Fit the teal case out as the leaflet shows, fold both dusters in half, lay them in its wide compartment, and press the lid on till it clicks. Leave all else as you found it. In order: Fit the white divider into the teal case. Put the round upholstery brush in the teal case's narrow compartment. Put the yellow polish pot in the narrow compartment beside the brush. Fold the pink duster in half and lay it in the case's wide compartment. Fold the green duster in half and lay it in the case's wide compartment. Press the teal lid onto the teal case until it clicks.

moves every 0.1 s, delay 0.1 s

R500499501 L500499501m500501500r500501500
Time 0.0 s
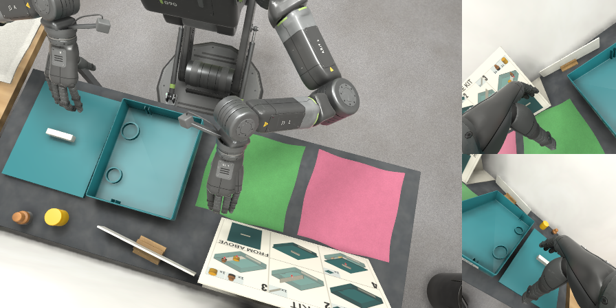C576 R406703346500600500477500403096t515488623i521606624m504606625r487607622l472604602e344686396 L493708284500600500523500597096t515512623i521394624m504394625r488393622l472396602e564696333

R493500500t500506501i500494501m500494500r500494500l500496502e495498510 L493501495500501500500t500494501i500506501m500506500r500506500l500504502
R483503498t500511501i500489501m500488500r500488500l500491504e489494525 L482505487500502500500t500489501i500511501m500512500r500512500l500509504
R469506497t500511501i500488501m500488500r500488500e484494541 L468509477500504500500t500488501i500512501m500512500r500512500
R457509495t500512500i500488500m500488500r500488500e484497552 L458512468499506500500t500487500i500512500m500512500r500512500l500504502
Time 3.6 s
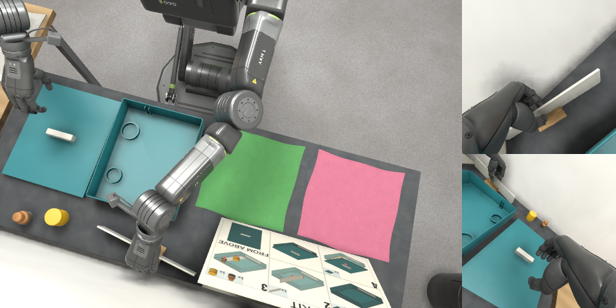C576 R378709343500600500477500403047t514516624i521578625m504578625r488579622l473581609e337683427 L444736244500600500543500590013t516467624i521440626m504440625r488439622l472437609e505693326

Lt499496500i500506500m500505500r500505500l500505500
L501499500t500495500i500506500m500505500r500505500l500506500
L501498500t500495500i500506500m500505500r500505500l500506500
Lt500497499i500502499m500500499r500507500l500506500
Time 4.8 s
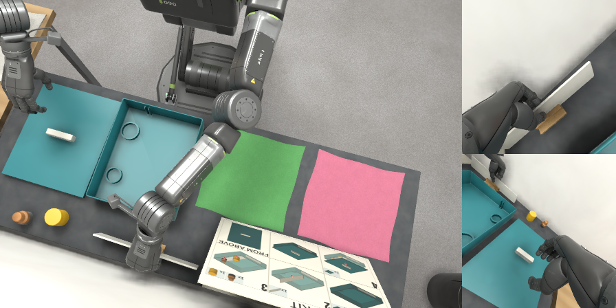C576 R378709343500600500477500403047t514516624i521578625m504578625r488579622l473581609e337683427 L444737244500600500543500590000t516462624i522446626m504447625r487449622l472449609e504693327

L501491501
L501477501
L501463501
L501455502
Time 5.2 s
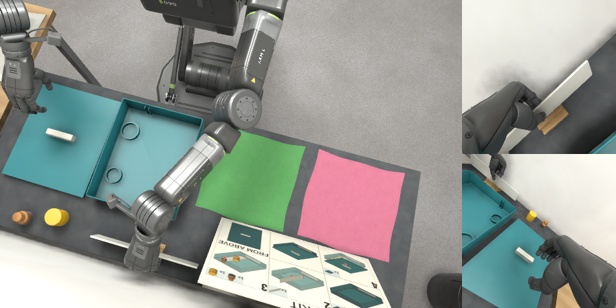C576 R378709342500600500477500403047t514516624i521578625m504578625r488579622l473581609e337683427 L444731244500600500543500590000t516462624i520446626m504447625r487450622l472449609e504691326

L500457507499503500500
L498464514499508501500e514490495
L496476524499515501500
L495489533499522500500t499486495
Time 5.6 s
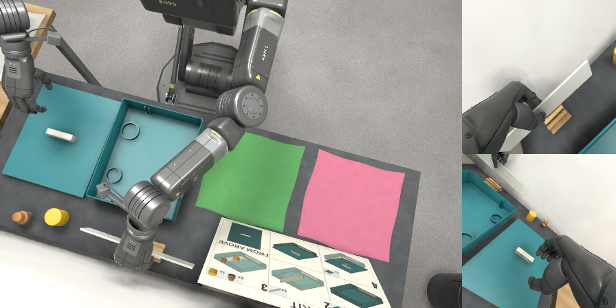C576 R378709343500600500477500403047t514516624i521578625m504578625r488579622l473581609e337683427 L443716247500600499550501587000t516462624i520446626m504447625r487450622l472449609e507685325

L493499540499526500500
L492501543499528501500
L492502544498528501500
L492502544498528501500
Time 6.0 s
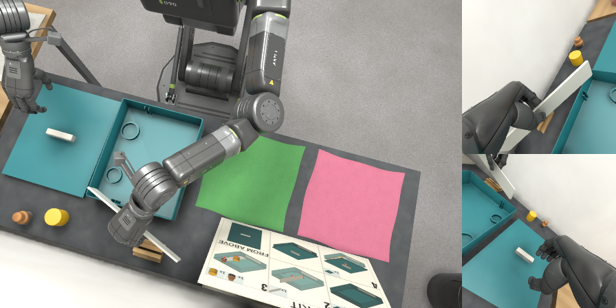C576 R378709343500600500477500403047t514516624i521578625m504578625r488579622l473581609e337683427 L440715263499600497577503564000t515462624i520446626m504447625r487450622l472449609e517692324

L492503543499528501500
L491502543499529501500
L492503543499529500500
L491502543499529500500
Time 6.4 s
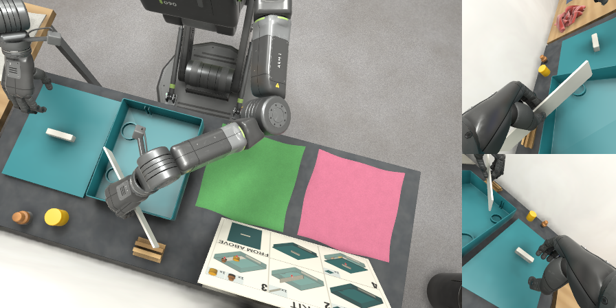C576 R378709343500600500477500403047t514516624i521578625m504578625r488579622l473581609e337683427 L436717280496600495595505529000t515462624i520446626m504447625r487450622l472449609e522698325

L491502543499528501500e500506502
L491502543499528501500
L492502542498527501500
L492502542498527500500
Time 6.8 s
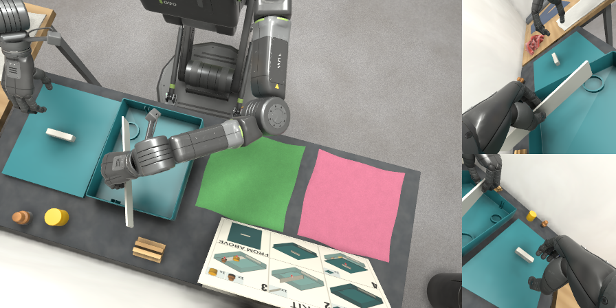C576 R378709343500600500477500403047t514516624i521578625m504578625r488579622l473581609e337683427 L432718297494600494599506491000t515462624i520446626m504447625r487450622l472449609e523701325

L493502537499524500500
L495501528500519500500
L497500517500511500500t499487496
L500499508
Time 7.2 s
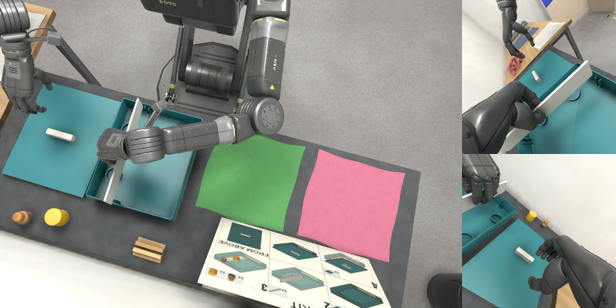C576 R378709343500600500477500403047t514516624i521578625m504578625r488579622l473581609e337683427 L429719310492600495592505461000t515462624i520446626m504447625r487450622l472449609e519703326

L501499503500501500500
hold
hold
L499503499501501499500
L498508499502503497500
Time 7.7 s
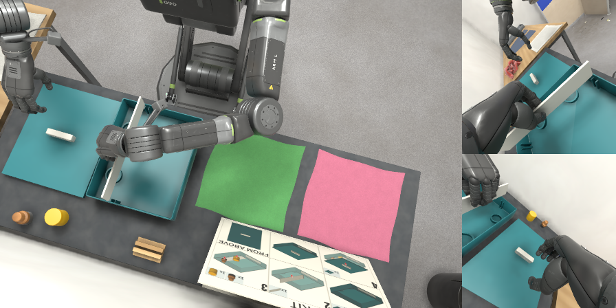C576 R378709343500600500477500403047t514516624i521578625m504578625r488579622l473581609e337683427 L429719311492600495591505459000t515462624i520446626m504447625r487450622l472449609e519704327

L498510500
L499508500
L501507500
L502506501
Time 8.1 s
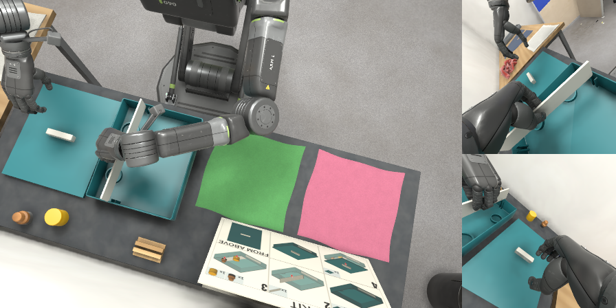C576 R378709342500600500477500403047t514516624i521578625m504578625r488579622l473581609e337683427 L428723311495600497590503456000t515462624i520446626m504447625r487450622l472449609e516704327

L503505504
L503504507
L502505505503500499500
L501509501505500499500
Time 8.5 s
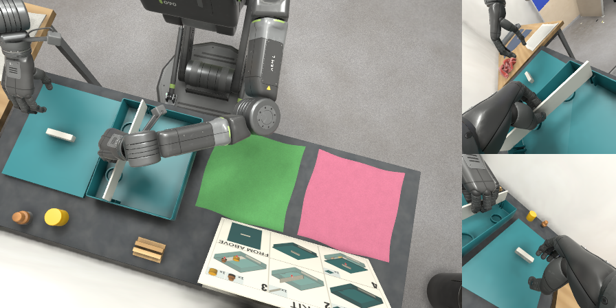C576 R378709343500600500477500403047t514516624i521578625m504578625r488579622l473581609e337683427 L429725312495600497590503457000t515462624i520446626m504447625r487450622l472449609e518706328

L500516499505500499500
L500521499
L501523500
L502526500
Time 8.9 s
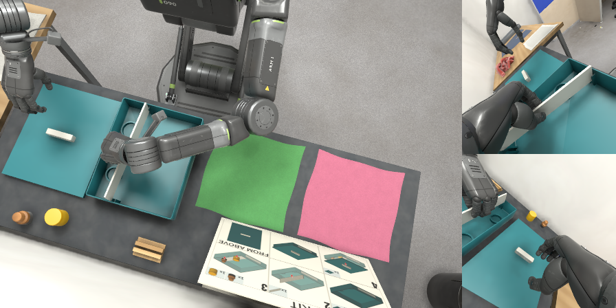C576 R378709343500600500477500403047t514516624i521578625m504578625r488579622l473581609e337683427 L428731312496600502590505457000t515462624i520446626m504447625r487450622l472449609e517708329

L502523500
R501499500 L501517500
L501510500
Lt503489496m500502500r500502499l500501500
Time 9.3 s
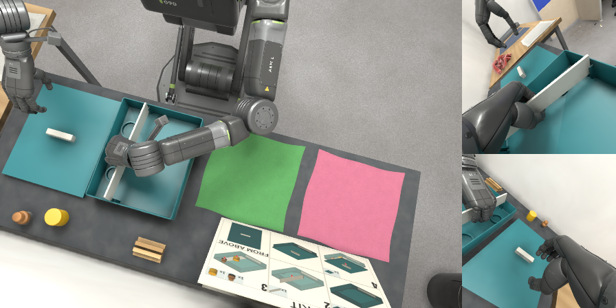C576 R378709342500600500477500403047t514516624i521578625m504578625r488579622l473581609e337683427 L428739312496600502590504457000t514458623i520449625m504449624r488452622l472449609e517712330

Lm500502499
hold
Ll501501500
Lt501496498i500502499m500499500r500496500l500497500
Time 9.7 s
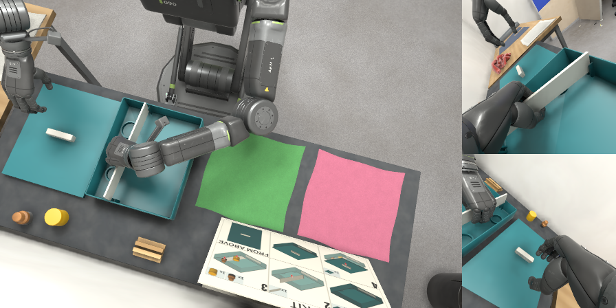C576 R378709343500600500477500403047t514516624i521578625m504578625r488579622l473581609e337683427 L428740312496600502590504457000t514457623i520449625m504449624r488453621l472450610e517713330

Lt500501500i500499500m500498500
L501493501498500500500t500503501i500498500m500497501r500494501l500495500
L500485503494499499500t501509501i500492500m500492501r500491500l500489500
L499480504492498499500t501511501i500490500m500490501r500492500l500487500
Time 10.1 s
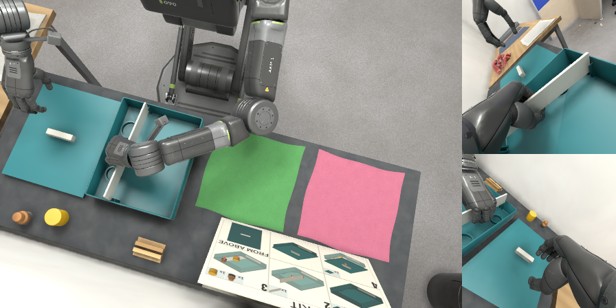C576 R378709343500600500477500403047t514516624i521578625m504578625r488579622l473581609e337683427 L428738312496600500590503457000t514460624i521446625m504446625r488448621l472446609e517712330

L499480504492498499500t501510500i500490500r500491500l500491500
L500486502494499499500t501505500i500495500r500493501l500495500
L500493501t500501500m500498500
hold
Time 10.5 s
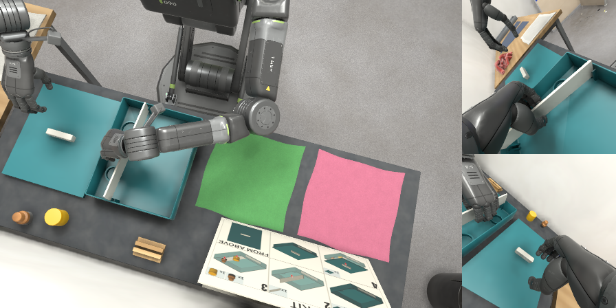C576 R378709343500600500477500403047t514516624i521578625m504578625r488579622l473581609e337683427 L428732312498600491591498459019t515471624i521436625m504437625r488438621l472435610e518709329

hold
hold
Lt500495500i500503500m500505500r500505500l500506500
hold
Lt500495500i500503500m500505500r500505500l500506500
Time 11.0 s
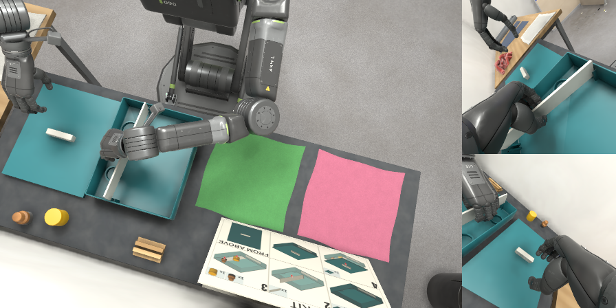C576 R378709343500600500477500403047t514516624i521578625m504578625r488579622l473581609e337683427 L428732312498600491591498459015t515468624i521438625m504439625r488439622l472437610e517709329

Lt500496500i500504500m500505500r500505500l501506500
Lt500501500m500505500r500505500l500506500
Lt500501500i500504500m500505500r500505500l500506500
Li500504500m500505500r500505500
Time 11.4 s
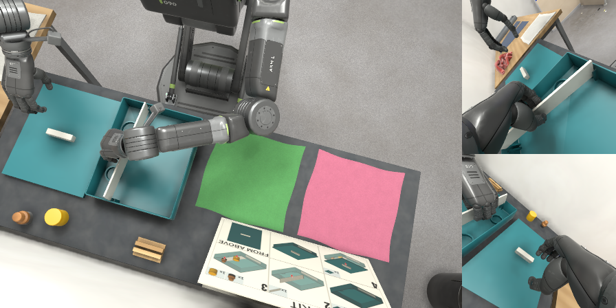C576 R378709343500600500477500403047t514516624i521578625m504578625r488579622l473581609e337683427 L428732312498600491591498459007t515466625i521442625m504445625r488445622l472445610e518709329

Li500504500
Li500504500
Li500504500
Lt500496499i501500500r500503500l500503500
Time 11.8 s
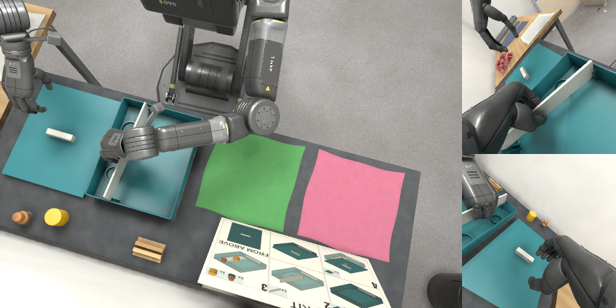C576 R378709343500600500477500403047t514516624i521578625m504578625r488579622l473581609e337683427 L428732312498600491591498459004t515466625i521446625m504449626r488449622l472447610e517709329

Lt501490498i500502499m500503499
Lt501486496i500505498m501504498
Lt501485495i499506497m501505497r500503499
Lt501485495i499508497m501506497l501501499
Lr501504498
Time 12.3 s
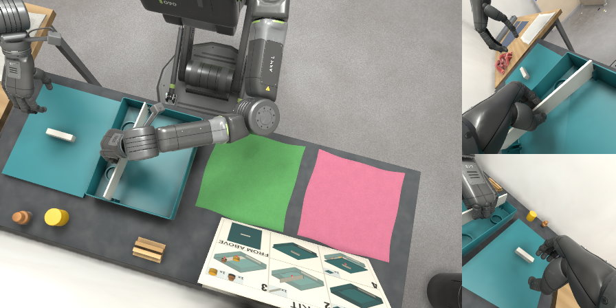C576 R378709343500600500477500403047t514516624i521578625m504578625r488579622l473581609e337683427 L428732312498600491591498459000t515463624i521447625m504449625r487451622l472450610e518709329

Li500507498
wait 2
L502495501502499500500
L502492500503499500500
L503492500503499500500
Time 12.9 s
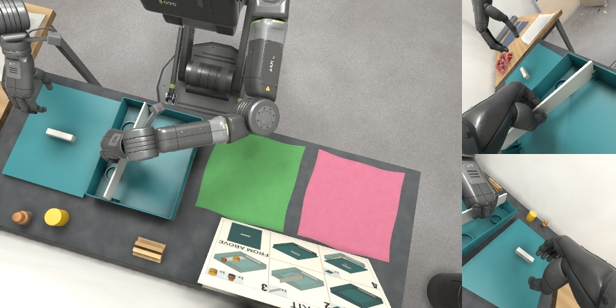C576 R378709343500600500477500403047t514516624i521578625m504578625r488579622l473581609e337683427 L428731312498600492591498459000t515464624i521448625m505450625r488452622l473451609e517708329

L504495500
L504498500501499500500
L503499500500499500500
hold
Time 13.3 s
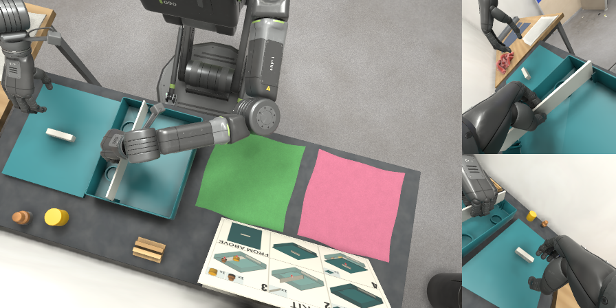C576 R378709343500600500477500403047t514516624i521578625m504578625r488579622l473581609e337683427 L429730312498600495592499460000t515464624i521448625m505450625r488452622l473451609e518708328

hold
hold
L500499501501501501500
L499499501
L499500501502501501500
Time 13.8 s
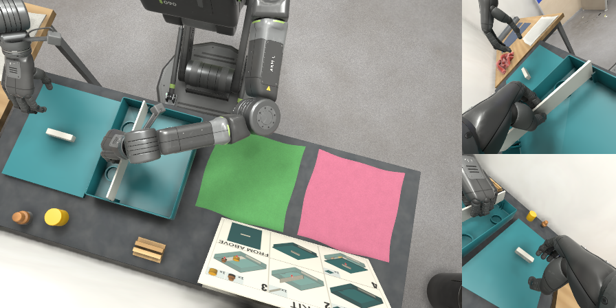C576 R378709343500600500477500403047t514516624i521578625m504578625r488579622l473581609e337683427 L429730312498600495591500460000t515464624i521448625m505450625r488452622l473451609e518708328

L500501500502501500500
L501504499503500500500
L501507499504500499500
L501510500504500499500
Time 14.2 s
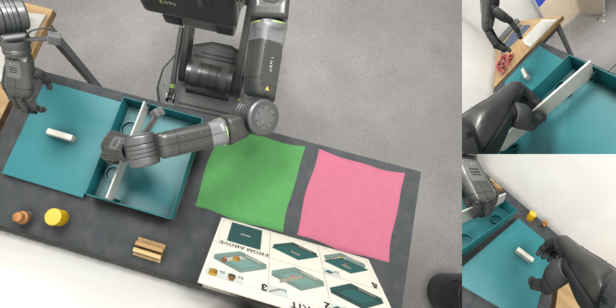C576 R378709343500600500477500403047t514516624i521578625m504578625r488579622l473581609e337683427 L428732312498600499591501459000t515464624i521448625m505450625r488452622l473451609e517708329

L501512500503500499500
L501514500
L502514501e502504501
L502511501
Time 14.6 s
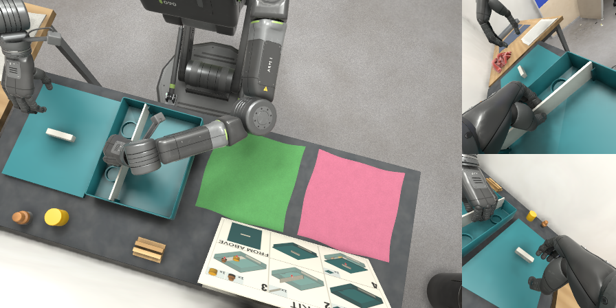C576 R378709343500600500477500403047t514516624i521578625m504578625r488579622l473581609e337683427 L428737312499600502591502459000t515464624i521448625m505450625r488452622l473451609e516710330

L501507500
L501503500
hold
hold
R497502485499501501500 Lt500492498i500503499m500503499r500501499
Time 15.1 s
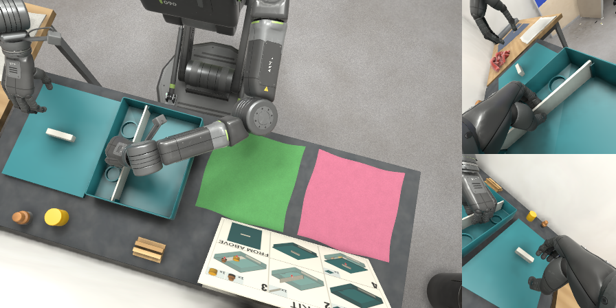C576 R378709343500600500477500403047t514516624i521578625m504578625r488579622l473581609e337683427 L428740312499600502591502459000t515464624i521448625m505450625r488452622l473451609e517711330

R492505468498501501500 L501499501t500501500i500501500m500501500r500501500
R488508452497501501500 Li500499500m500499500r500499500l500499500
R486510443496501501500 L501499500t500501500i500498500m500498500r500498500l500498500
R484510438495501501500 Lt500501500i500497500m500497500r500497500l500497500
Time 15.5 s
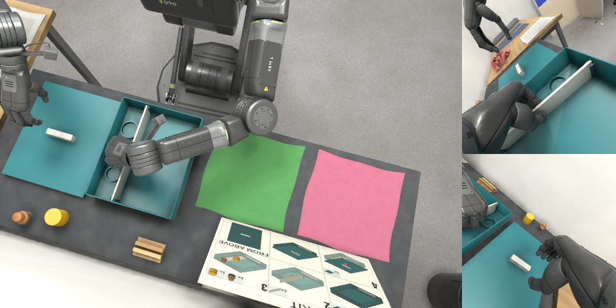C576 R375711331500600498476498403048t514516624i521578625m504578625r488579622l473581609e338687419 L428740312499600502591502459003t515466625i521447626m505449626r488452622l473451609e517711330

R483511436495501502500 L502496501t500502500i500497500m500497500r500497500l500496500
R483511436494501502500 L501483501t500508500i500491500m500488500r500489500l499487501
R484510436494501502500 L501469501t500512500i500486500m500488499r500485500l499482501
R484510436494502502500e520507459 L502457501t500516500i500482500m500485500r500482500l499481501
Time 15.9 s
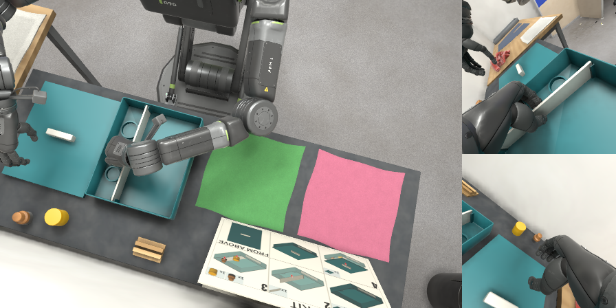C576 R367716306498600492475492403048t514516624i521578625m504578625r488579622l473581609e343693402 L428738312499600502591502459011t515469625i521442625m505444626r488447622l473445609e517711329

R484511437494502502500 L506455501t500517500i500482500m500482500r500483500l500480500
R484513440495501502500 L521460500500497500500t500518500i500482500m500480501r500481500l499480500
R486516447495501502500 L538469500500494500500t500514500i500485500m500482500r500486501l501486499
R491518461 L555480499500491500500t500507500r500487500
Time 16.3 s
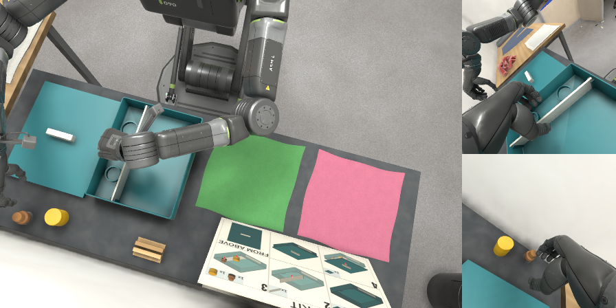C576 R360722280496599486474486405048t514516624i521578625m504578625r488579622l473581609e352696385 L431721312499600502592502460053t515489625i521420626m504422626r488424622l471418610e518703326

R495517475 L563488499500490500500l501496499
R497510488 L567492499500489500500r500495499e561504508
L567493500500489499500
L568492499500489499500l500497499
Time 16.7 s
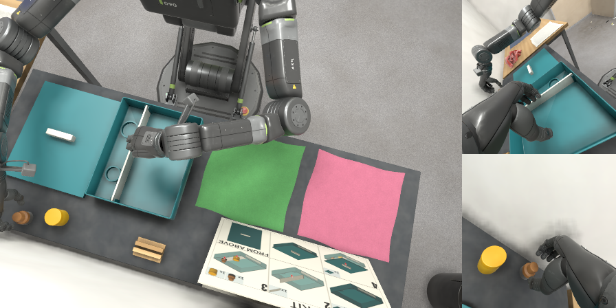C576 R357729268495599484473483405048t514516624i521578625m504578625r488579622l473581609e359698377 L455716311499600501596502473070t515496625i521411626m504411625r487411622l473411609e540705327

L567493499500489499500
L567493498500489499500
L566493499500490499500
L567493499500490500500
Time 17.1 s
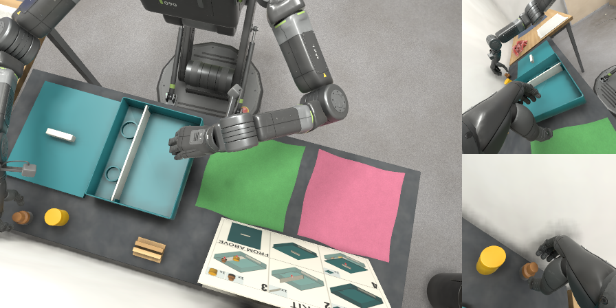C576 R357729268495598483473483405048t514516624i521578625m504578625r488579622l473581609e359698377 L482713310499600500599501488070t515496625i521411626m504411625r487410621l473409608e564705336

R500499501 L567493499500489500500
L566492499500489499500
L561492499500490499500
L548494499500492499500
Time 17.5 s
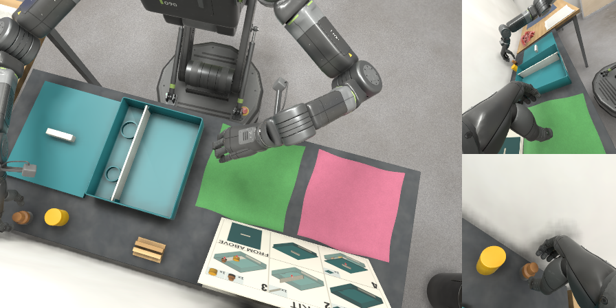C576 R357729268495598483473482405048t514516624i521578625m504578625r488579622l473581609e359698377 L509710309499600500600501504070t515496625i521411626m504411625r487410621l473408608e584701350

L534496500500495499500
L517498500500497499500
hold
L500499501
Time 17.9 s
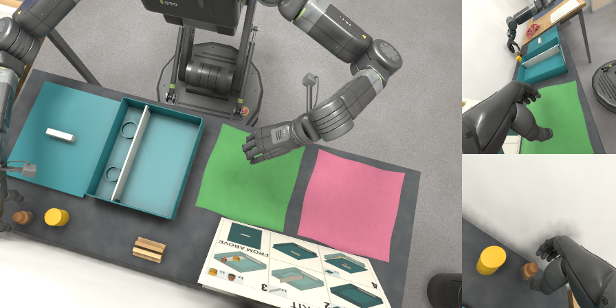C576 R357729268495598483473482405048t514516624i521578625m504578625r488579622l473581609e359698377 L524709309500600500599500512070t515496625i521411626m504411625r487410621l473408608e593696359

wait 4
R499498501 L499499501
hold
L499499501
hold
hold
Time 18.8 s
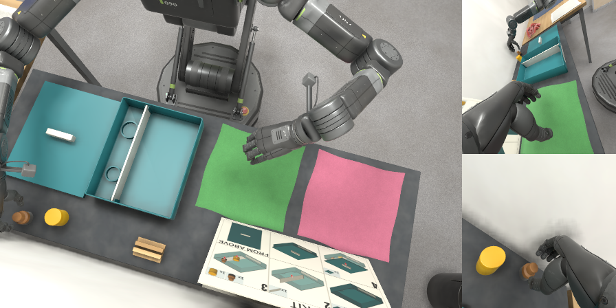C576 R357729268495598483473482405048t514516624i521578625m504578625r488579622l473581609e359698377 L524709309500600500599500512070t515496625i521411626m504411625r487410621l473408608e593696359

R499507501t501505500i500495500m500495500r500494500l500496500
R498515500500500499500t501511500i500489500m500489500r500489500l500490500
R498518499t500511500i500488500m500489500r500488500l500489500
R498512498t500510500i500488500m500489500r500488500l500489500
R499505498t500509500i500495500m500496500r500494500l500495500
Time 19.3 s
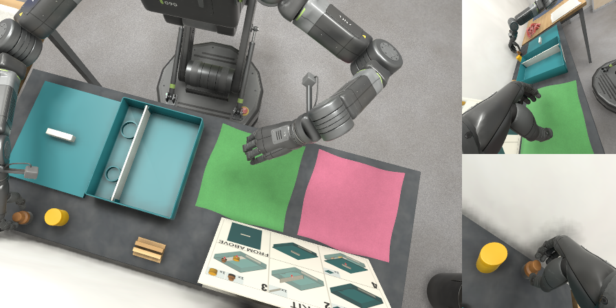C576 R356734267496599483473483405029t515524624i521569625m504569625r488569622l473572609e360700377 L524709309500600500599500512070t515496625i521411626m504411625r487410621l473408608e593696359

R500501499t500502500i500495500m500496500r500495500l500495500
Ri500498500m500500499r500496500l500494500
Rt501505498i500495498m500498499
Rt501512497i500493498m500498499
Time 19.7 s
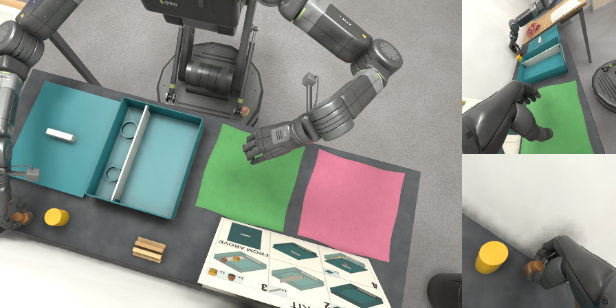C576 R356735267496599483473483405021t515528624i521563626m504564625r488561622l472564610e361700376 L524709309500600500599500512070t515496625i521411626m504411625r487410621l473408608e593696359

Rt501512497
Rt501508498i499495499m500497500r500498500l500498500
R499499501i499494498m500496499
hold
